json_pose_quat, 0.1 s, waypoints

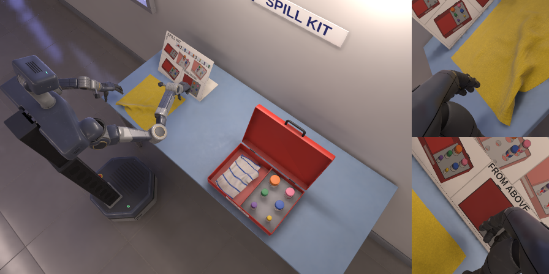R 679 -136 891, 0 0 -100, 94 35 0, 62, tips 16 7 125, 18 93 128, 4 75 122, -12 62 116, -23 48 99. L 365 199 891, -1 0 -100, -97 26 1, 96, tips 15 12 123, 21 -105 124, 4 -106 126, -12 -107 122, -28 -104 102. Base. Camera 13 -1032 2393, 31 33 -89, 67 -74 -4
{"right": {"position": [0.679, -0.136, 0.891], "rotation": [0.003, 0.571, 0.821, -0.001], "gripper": 0.062, "thumb": [0.016, 0.007, 0.125], "index": [0.018, 0.093, 0.128], "middle": [0.004, 0.075, 0.122], "ring": [-0.012, 0.062, 0.116], "little": [-0.023, 0.048, 0.099]}, "left": {"position": [0.365, 0.199, 0.891], "rotation": [0.002, 0.609, -0.793, -0.003], "gripper": 0.096, "thumb": [0.015, 0.012, 0.123], "index": [0.021, -0.105, 0.124], "middle": [0.004, -0.106, 0.126], "ring": [-0.012, -0.107, 0.122], "little": [-0.028, -0.104, 0.102]}, "base": [0.000, 0.000, 0.000]}

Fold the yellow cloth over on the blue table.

{"right": {"position": [0.680, -0.137, 0.890], "rotation": [0.000, 0.571, 0.821, 0.001], "gripper": 0.096, "thumb": [0.015, -0.012, 0.123], "index": [0.021, 0.104, 0.125], "middle": [0.004, 0.099, 0.126], "ring": [-0.012, 0.100, 0.122], "little": [-0.029, 0.097, 0.106]}, "left": {"rotation": [0.002, 0.608, -0.794, -0.003], "index": [0.021, -0.106, 0.124], "middle": [0.004, -0.106, 0.125], "ring": [-0.012, -0.107, 0.121], "little": [-0.028, -0.105, 0.102]}}
